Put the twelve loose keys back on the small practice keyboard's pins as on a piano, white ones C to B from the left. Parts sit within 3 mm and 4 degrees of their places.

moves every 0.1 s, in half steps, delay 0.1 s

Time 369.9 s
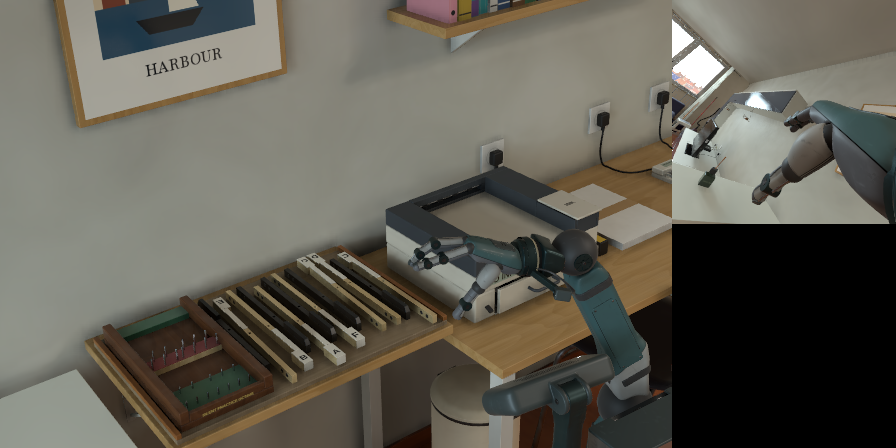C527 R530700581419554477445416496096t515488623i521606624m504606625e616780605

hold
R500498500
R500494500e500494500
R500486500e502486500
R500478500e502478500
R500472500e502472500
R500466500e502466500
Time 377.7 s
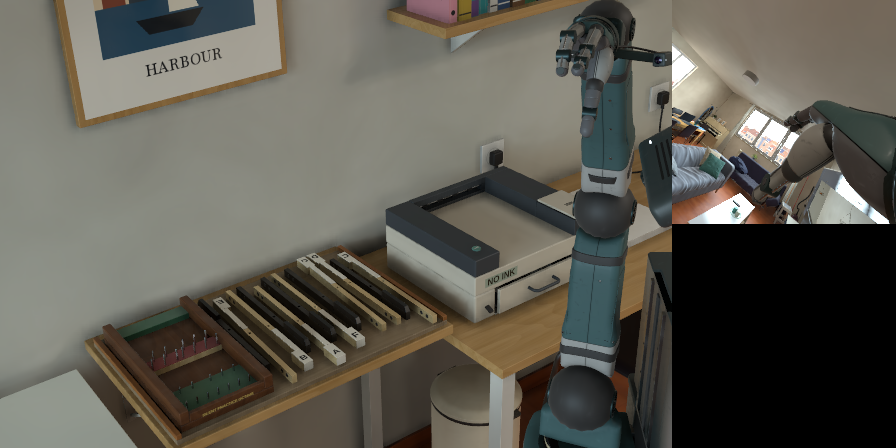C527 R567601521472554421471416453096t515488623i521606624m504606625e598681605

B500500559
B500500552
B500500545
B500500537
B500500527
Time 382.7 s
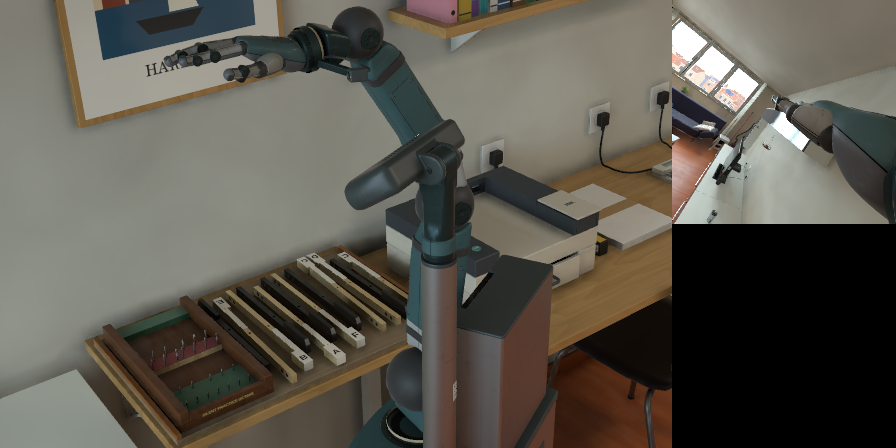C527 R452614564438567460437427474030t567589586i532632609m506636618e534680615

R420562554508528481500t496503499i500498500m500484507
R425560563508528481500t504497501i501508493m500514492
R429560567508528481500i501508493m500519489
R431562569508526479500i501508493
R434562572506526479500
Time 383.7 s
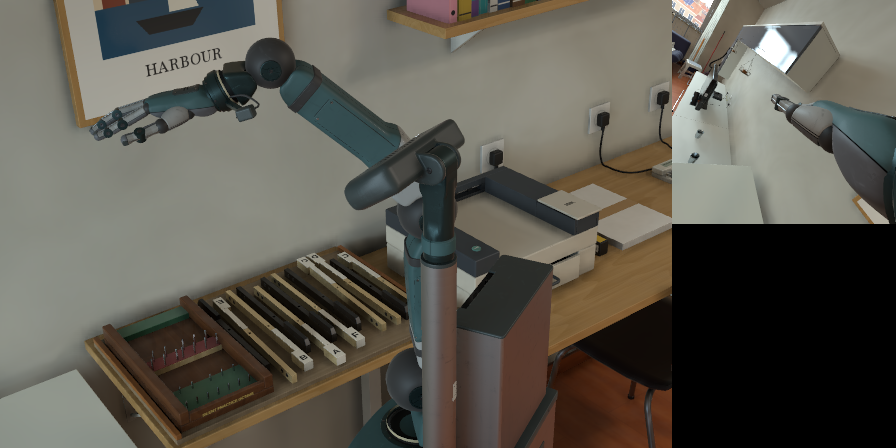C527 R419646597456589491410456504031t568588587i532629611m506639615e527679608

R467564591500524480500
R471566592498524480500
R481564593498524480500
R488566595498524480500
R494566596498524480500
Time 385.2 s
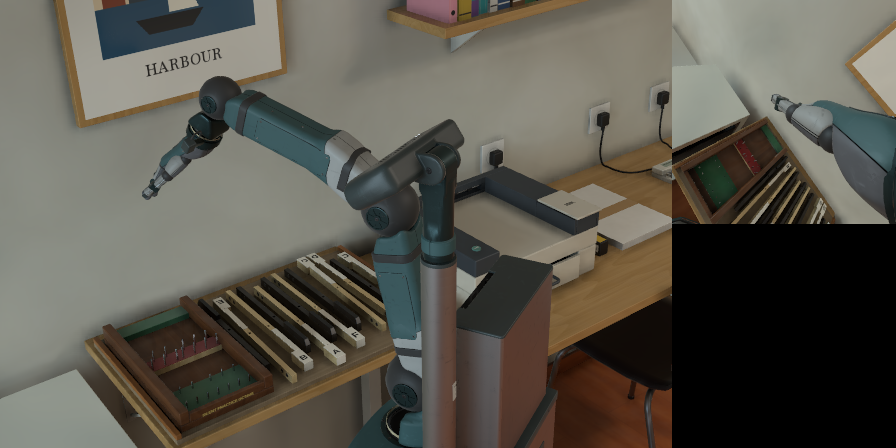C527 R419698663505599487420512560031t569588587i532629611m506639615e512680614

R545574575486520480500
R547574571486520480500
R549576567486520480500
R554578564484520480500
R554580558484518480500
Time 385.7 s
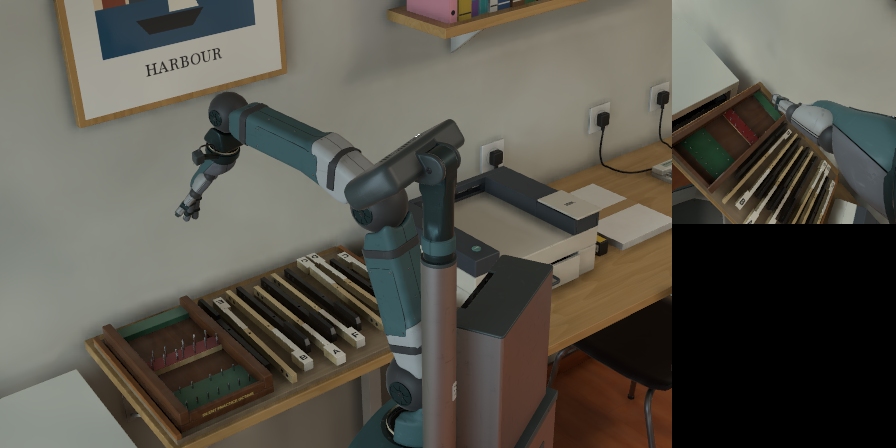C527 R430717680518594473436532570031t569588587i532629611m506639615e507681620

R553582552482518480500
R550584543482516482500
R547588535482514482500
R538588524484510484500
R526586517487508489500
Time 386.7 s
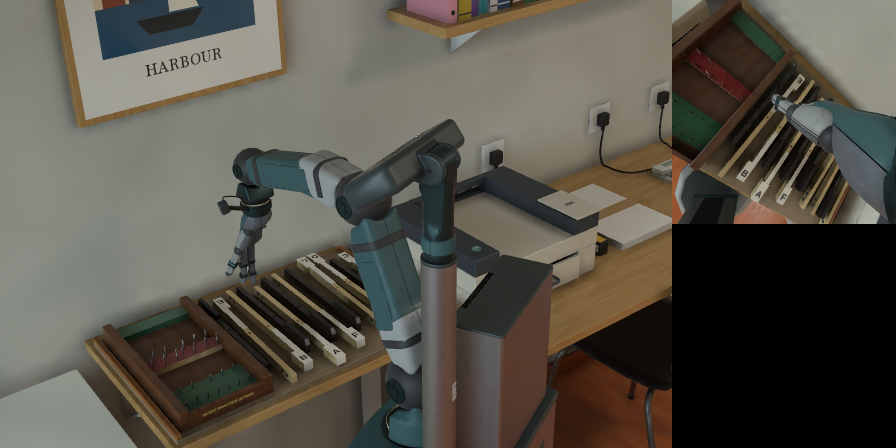C527 R447757693531580448460561569031t569588587i532629611m506639615e501685633

R500510500
hold
hold
hold
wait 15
R503514506
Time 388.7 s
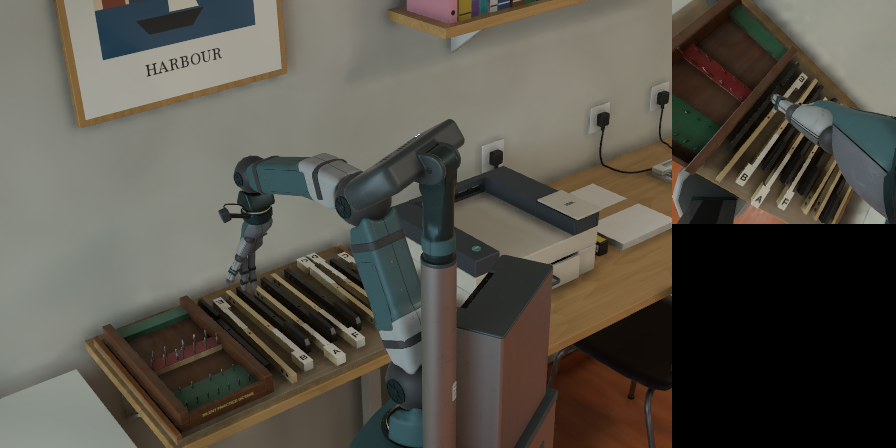C527 R447761693531580448460560569031t569588587i532629611m506639615e501686634

R507530513
R508548519500498500500
R510554521
R510552519
R509546515
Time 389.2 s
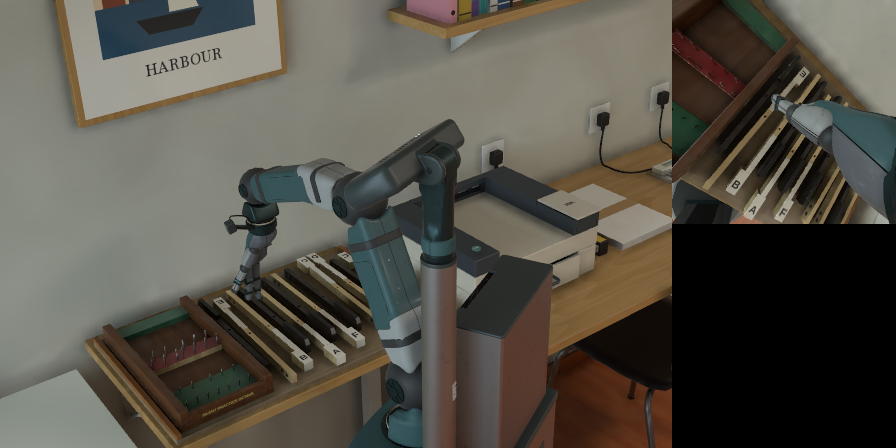C527 R449770696531580448459560568031t569588587i532629611m506639615e500687637

R503532508
R502522504
hold
hold
R500500500
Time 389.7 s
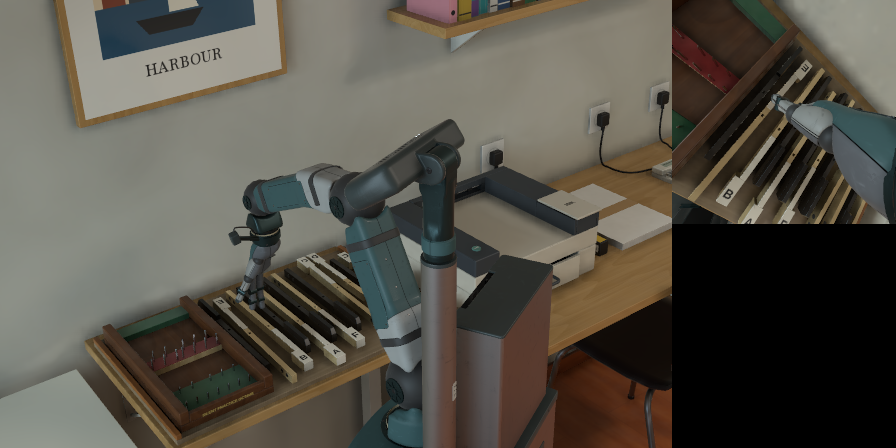C527 R450777698531580448459560568031t569588587i532629611m506639615e499689640

hold
R500500500500498500500
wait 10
R500514500
R500530500
R500538500
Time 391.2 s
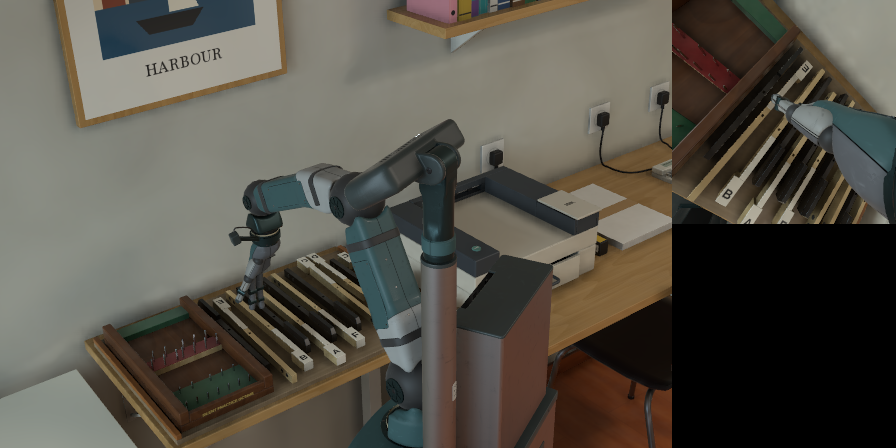C527 R450777698531580449458560568031t569588587i532629611m506639615e499689640

R500536500
R500530500
R500522500
R500510500
R500504500
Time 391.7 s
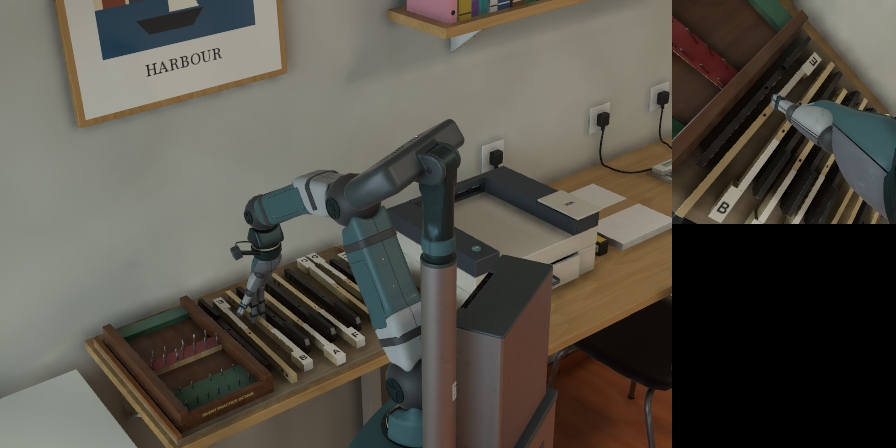C527 R450786698532580448458560568031t569588587i532629611m506639615e497690642

hold
hold
Rm500501500
hold
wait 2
Rt505493504i499504496
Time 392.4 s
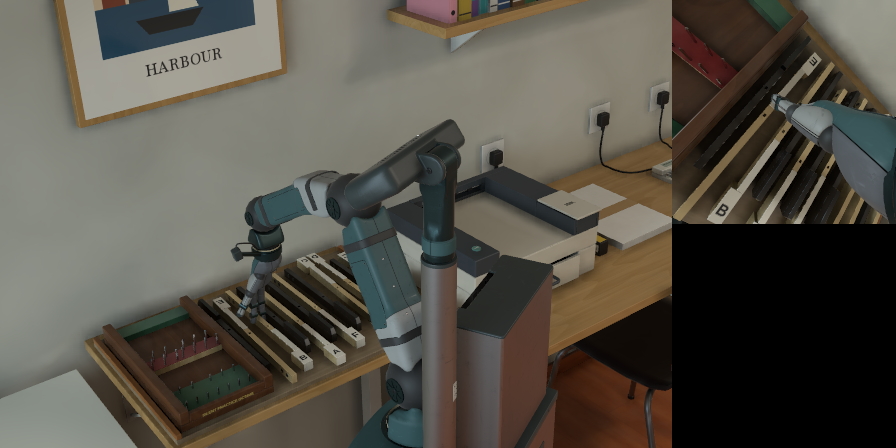C527 R450786698531580449458560568031t569588587i532629611m505639616e497690642

Rt511461519i496504496m500500498
Rt494424531i493503496m499491500
Rt459401522i492502496m499492495
Rt442414502m500495493
Rt454448490i496498498m501501494
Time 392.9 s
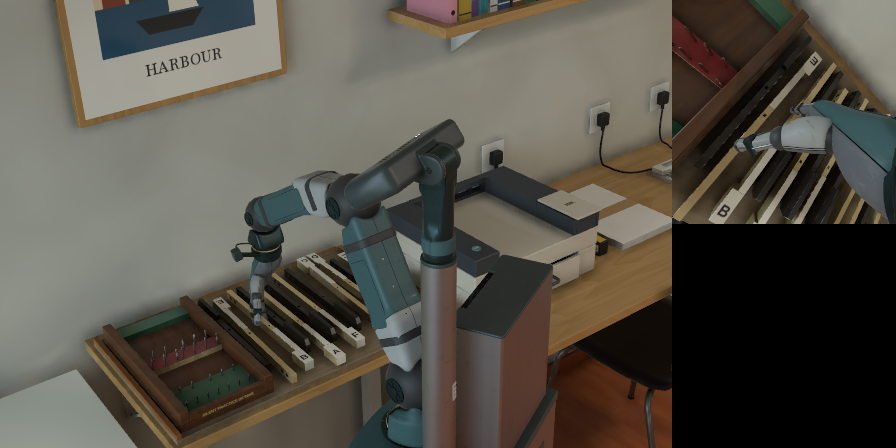C527 R450786698531580449458560568096t552501621i526630610m503631613e497690642

Rt476477488i496499498m502500496
Rt491492493i495499498m503500497
hold
Rt496499498i494500499m504499499
Rt499500499i493500500
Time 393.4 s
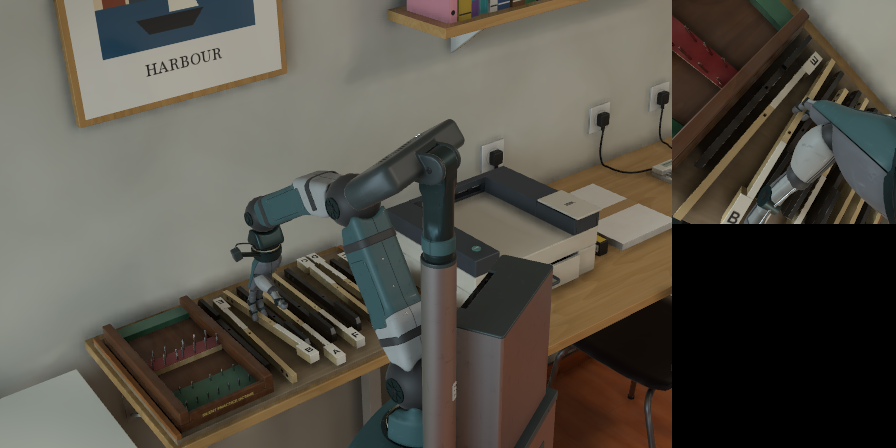C527 R450786698531580449458560568096t516464607i525630606m502631607e497690642

R500498500m505499500
R500484500i493499500
R500464500i492499501m506499501
R500436500
R496418498i492499501m507499501
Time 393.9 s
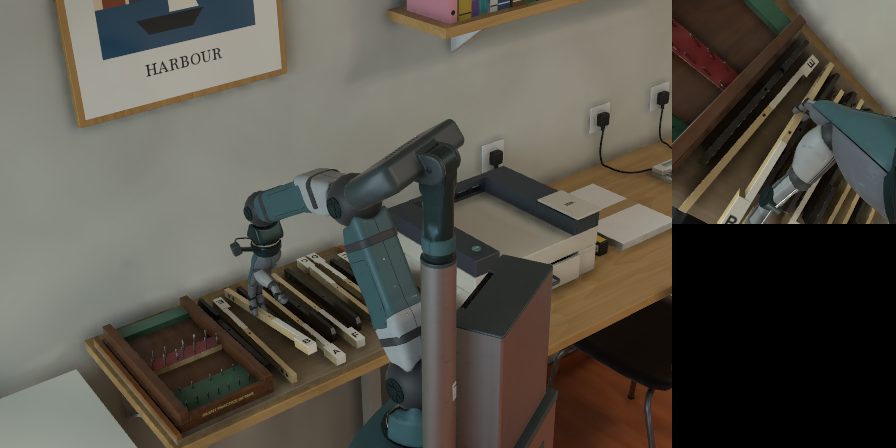C527 R450781698531580449458560568096t516464606i523630606m501630607e498690641

R478420482i491499500
R453434465m508500501
R435460449i491499500
R425482442i490499500m509499501
R423498442
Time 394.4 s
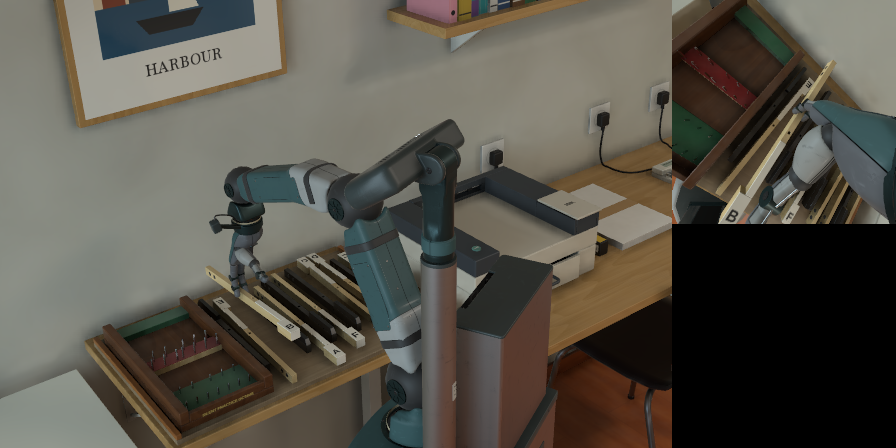C527 R440766690532580449458560568096t516464606i523630607m502631608e498687636

R427502444m510499500
R439506452i489499499m511499500
R452510461
R468516477
R485518490i488499499m512499500
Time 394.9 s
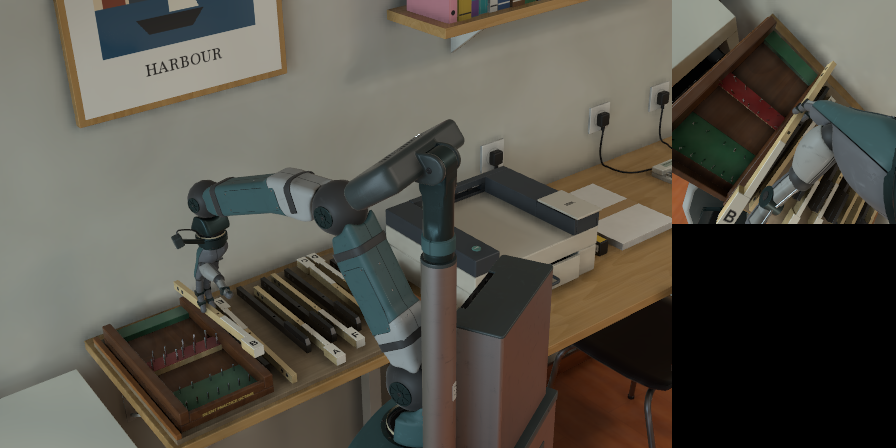C527 R424767679532580449458560568096t516464606i523630607m502631608e491689633

R496514498
Rm513498499
Ri487498499
hold
Rm514499500
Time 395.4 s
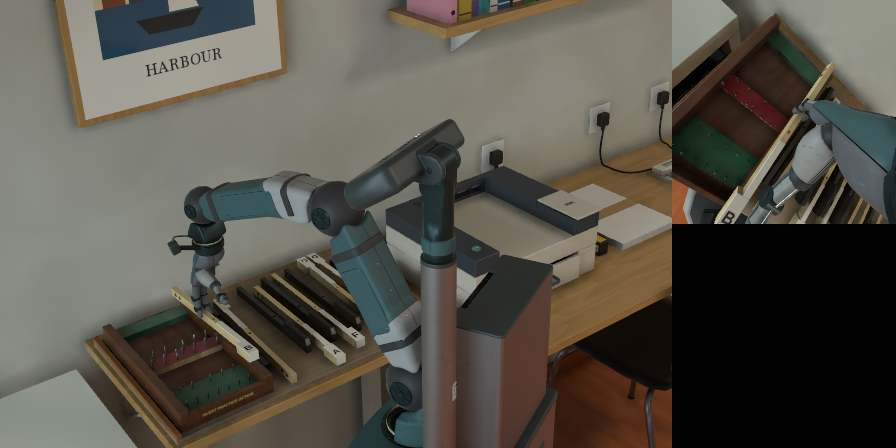C527 R423769678532580449458560568096t516464606i523630607m502630608e490690633

Ri486499499
hold
Ri485498499m515499500
Rm515498500
hold
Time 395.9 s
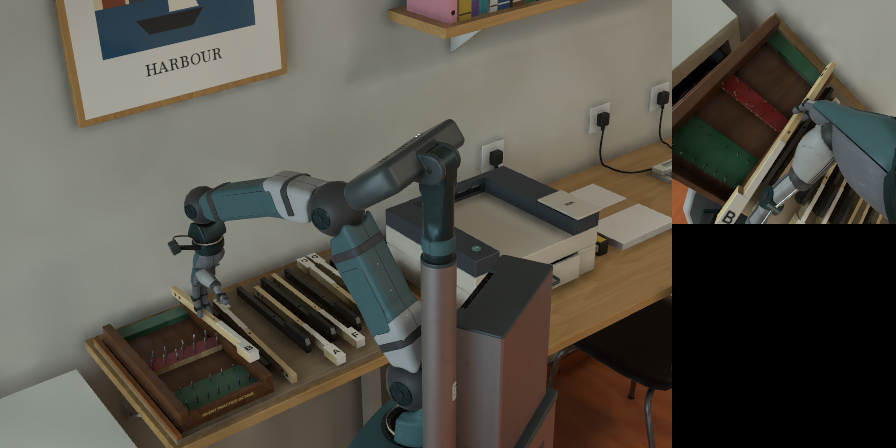C527 R423769678532580449458560568096t516464606i523630607m502631608e490690633

Ri484498500m516498500
hold
R502504498504502504500i483498499m517498500
R505510494507504511500
R505510494509502511500
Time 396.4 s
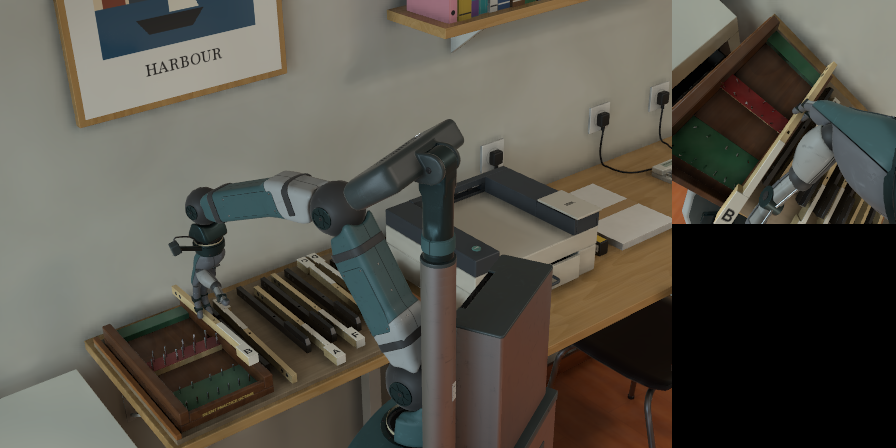C527 R423770678530581450458559569096t516464606i523630607m502630608e490689633

R502510496i482498499m518498500
R500510500
R500510500i482497499
R500510500
R500510500i481497498m519497499
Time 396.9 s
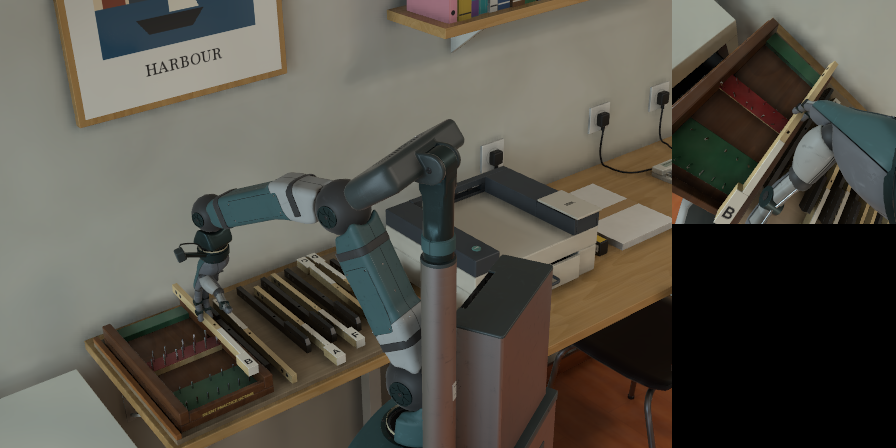C527 R424773677526584452456555571096t516464606i523630607m502631608e493688631

R500510500
R500508500i480497498
Rm520498499
R500502500
Ri479497498
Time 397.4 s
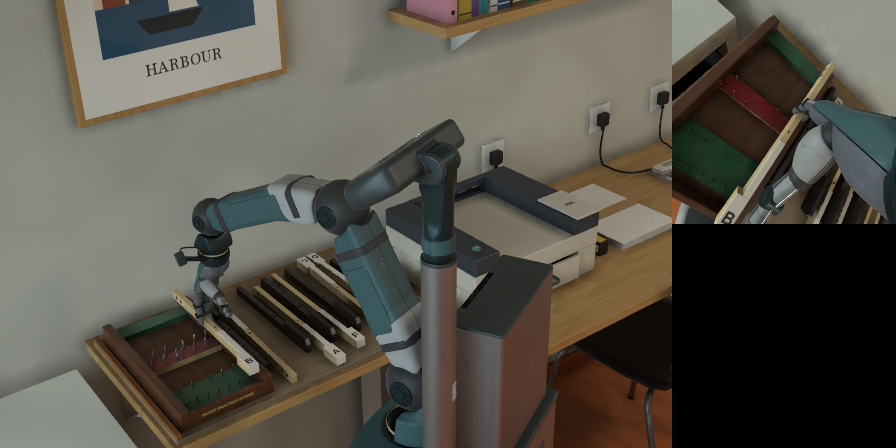C527 R423775677526584452456555571096t516464606i523630607m502630608e492688631

Rm521497499
hold
R500502500
R500508500500502500500i478496499m522497500
R500512500
R500512500
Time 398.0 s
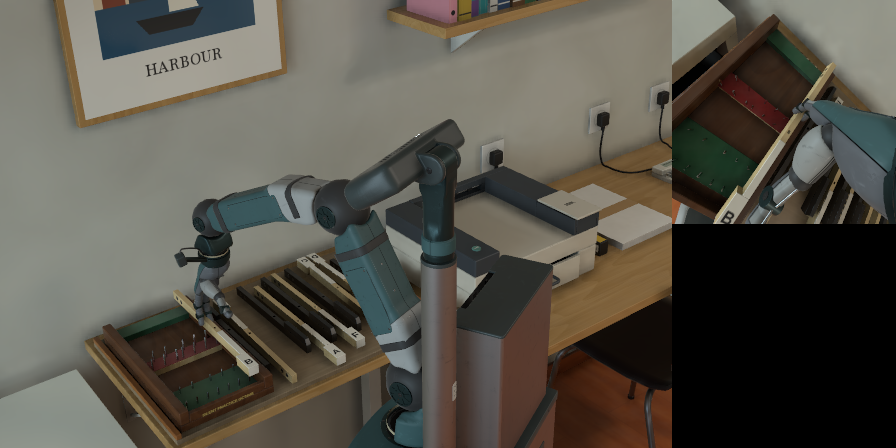C527 R424776677526584452456555571096t516464606i523630607m502630608e492688632

R500508500i477496498m523497499
hold
hold
Ri498500500m502500500
Rt505503503i499501499m502501500
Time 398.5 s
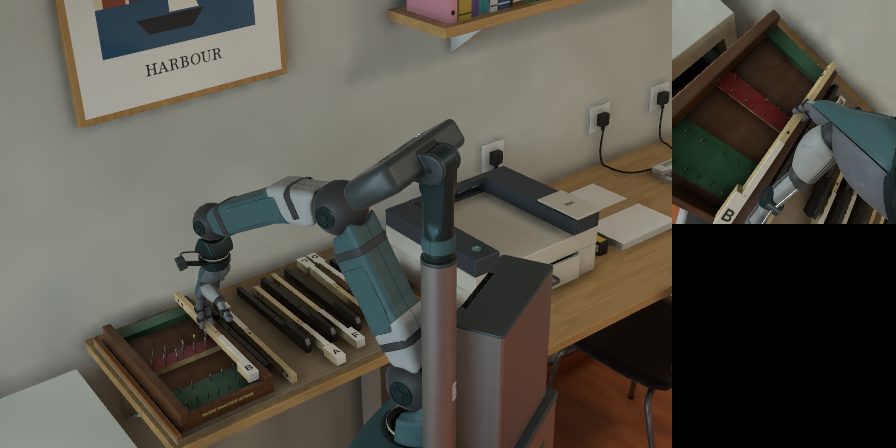C527 R424777677526583451457555571096t516464606i523630607m502630608e491688632

Rt531526512i502506496m502505500
Rt556561508i504510493m503515497
Rt554594488i505514488m503519495
Rt525595469i506509492m503523488
Rt499564474i506506493m503519487
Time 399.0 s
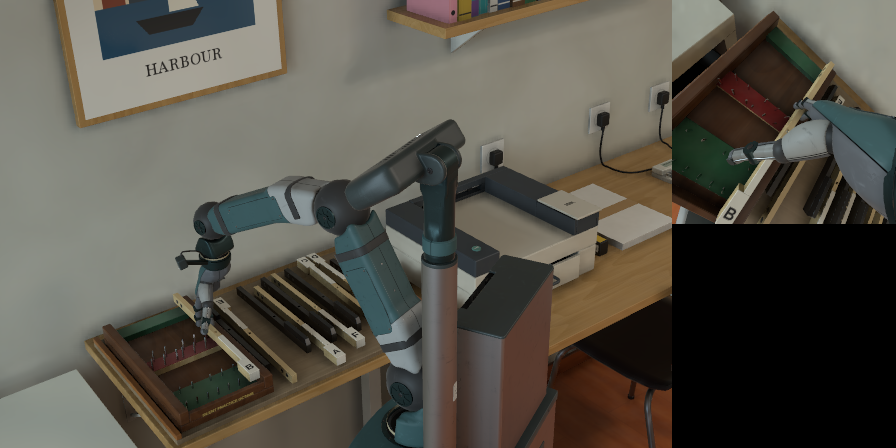C527 R424776677525584452457554572096t573520615i528640600m502638611e492688632

Rt490532485m504513488
Rt493513494m504506493
Rt495506497
hold
R500490500498500498500
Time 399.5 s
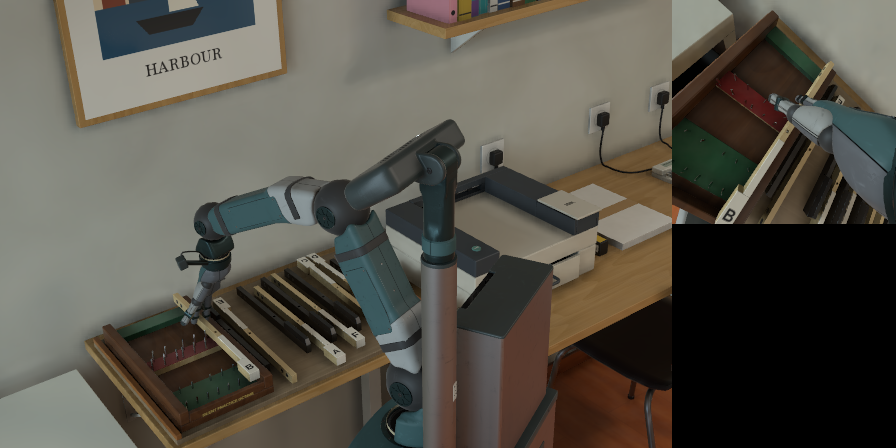C527 R424777677525584452457555572050t571586587i534646593m505658597e492688632

R500476502496500496500m503501498
R492468501495498493500
R482472494493498491500m502500500
R481490490m502499501
R491512491m502499502
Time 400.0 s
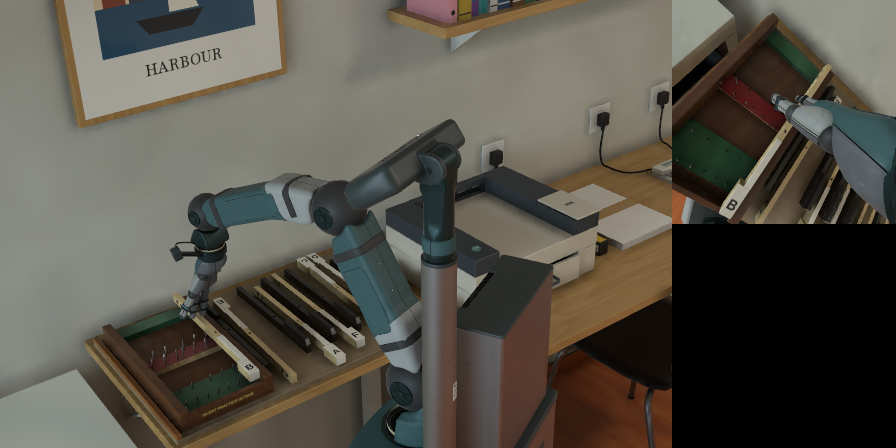C527 R422772677529581449459559570050t569588586i534646593m506659594e490689633

R501524494m499498502
R504522496m498499502
R502514498
hold
R502506500498500498500m498498502
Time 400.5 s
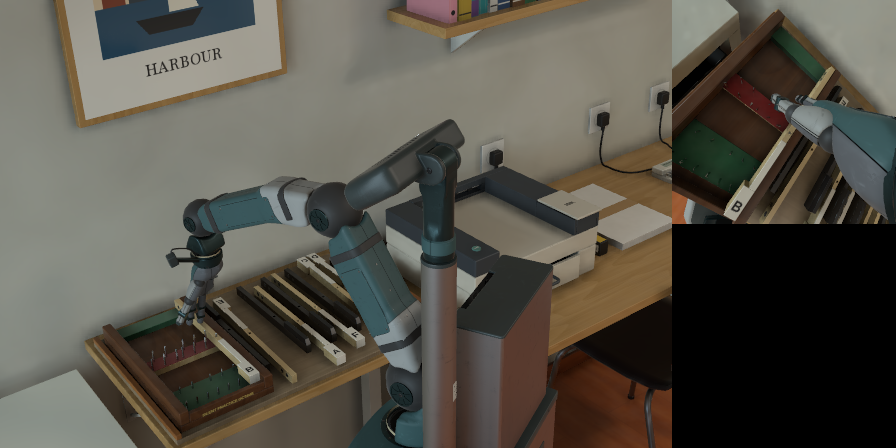C527 R421775675529581449459559570049t569588586i534646593m507658596e489690633

hold
Ri500499501m498497504
R502494500i499489512m498486516
R504478500i498488512m499486516
R521468510i498487512m499487514
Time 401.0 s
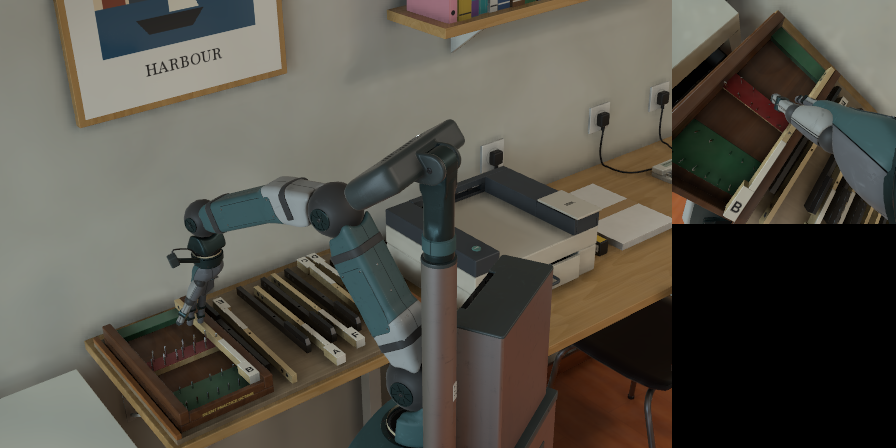C527 R422775676529581449459559570047t569588586i534643597m506656599e489690633

R544466527i499494506m500495505
R566476541i500496503m500495504
R578492548
R583504551i500499501m500500499
R583508551500498500500t498501500i499495504m500496502
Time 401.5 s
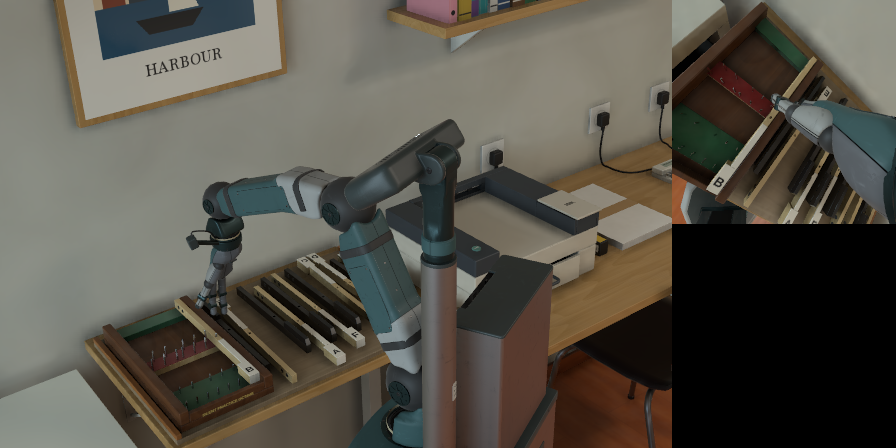C527 R434769682530580448460560569033t569588586i532630609m506641614e496687633

R583506551t500500501i500500501m500499501
R583506551500498500500t501500500i500501499
R581508550t501500500
R576510548
R564514539500498500500
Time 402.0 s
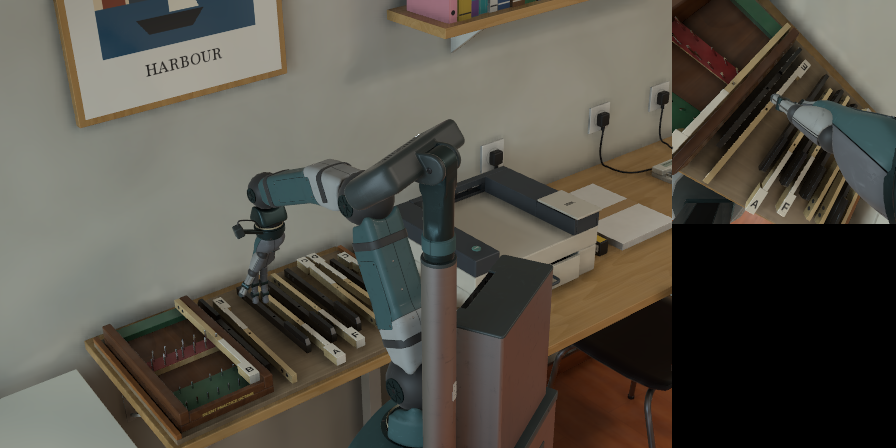C527 R455771695530580449459560569032t569588587i532630610m506640615e503685635

R551522531
R532524519
R515522510
R504516502
hold
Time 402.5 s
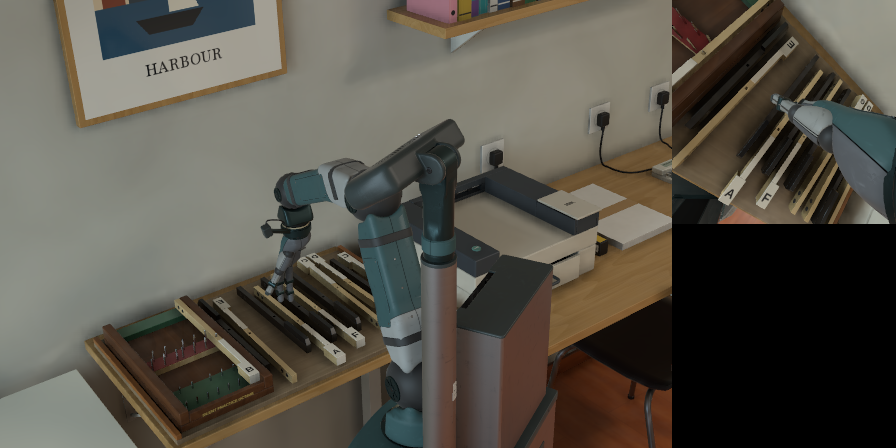C527 R467776702531580449459560569032t569588587i532630609m506640615e506686637

hold
hold
R500514500
R500530500
R500538500
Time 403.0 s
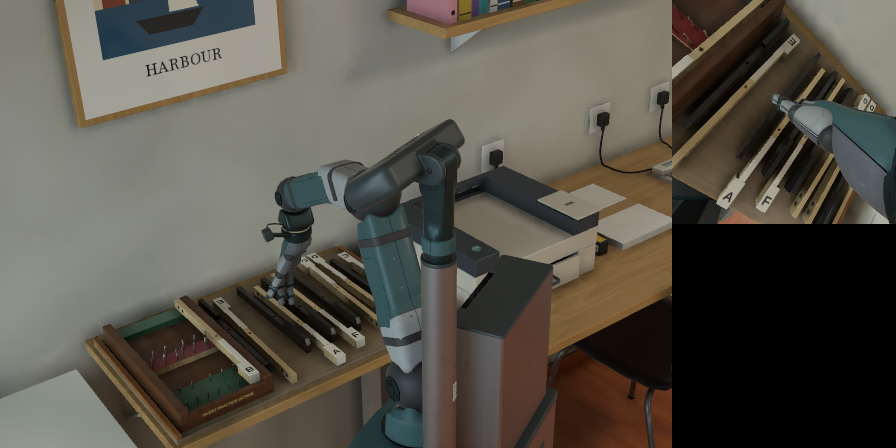C527 R467778702531580449459560568032t569588587i532630609m506640615e505686638

R500536500
R500530500
R500522500
R500510500500500500500
hold
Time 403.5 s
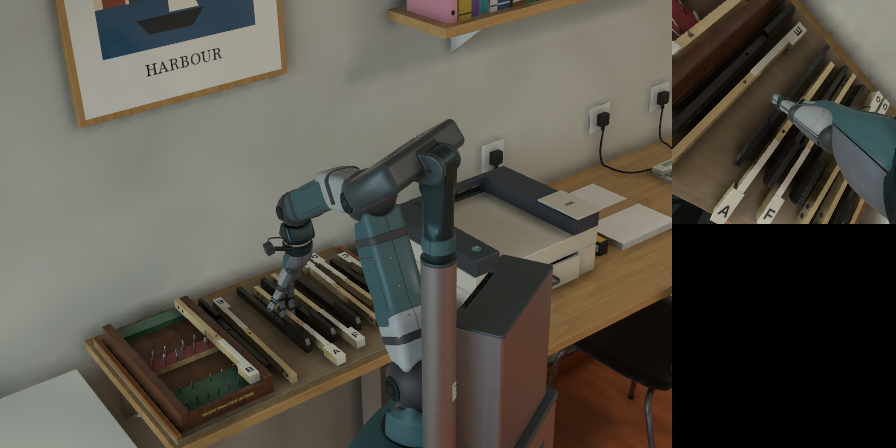C527 R467786702531580449459560569032t569588587i532630609m506640615e504688641

hold
R500502500
Rt507488506i498500500m500499500
Rt509454522i495500499m500501497
Rt488418531i491500499m499494498
Rt451399518i495500498m499494495
Rt443421500i496500499m500490497
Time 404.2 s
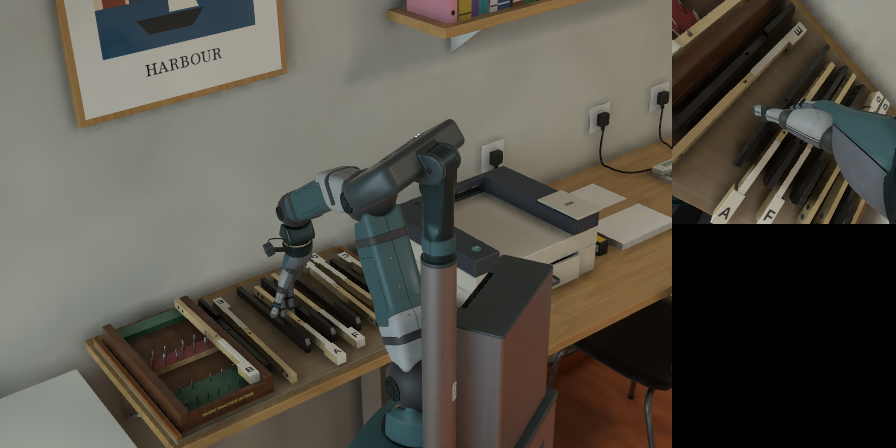C527 R467786702531580449458560569073t576546609i528630608m504638614e504688641

Rt459455488i496500499m501496496
Rt481481489m502498496
Rt492492494i495501499m502500496
Rt497497496i494500499m503501497
Rt498499498i494500500
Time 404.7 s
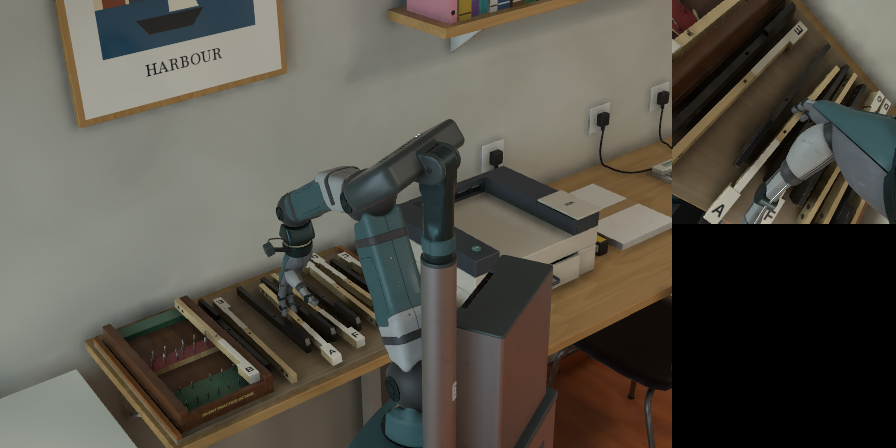C527 R467786702531580449459560568096t517465609i525630607m502629608e504688641

Rt499500499i493499500m504501500
R500498500i493499500
R500484500i492498500m505500500
R500462500m506500501
R498434498i492499501m507500501
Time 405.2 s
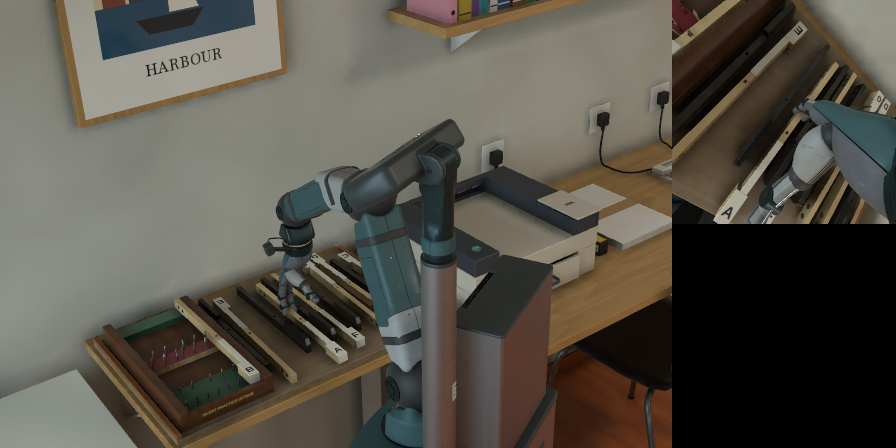C527 R467785702531580448459560568096t516464606i523630606m501631607e504688641

R494416495i492499501
R474420483m508499501
R447438470
R426462458i491499500m509499500
R416484451m510499500
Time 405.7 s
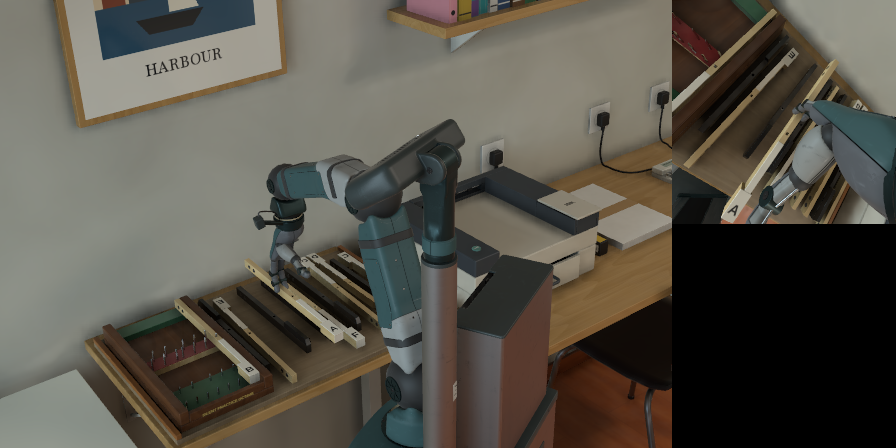C527 R461768699531580449459560569096t515464606i523630607m501631608e505685635

R413496447
R411500447i490499499m510499500
R413500449m511499500
R413500449i490498499
R415502449i489499499m512498500
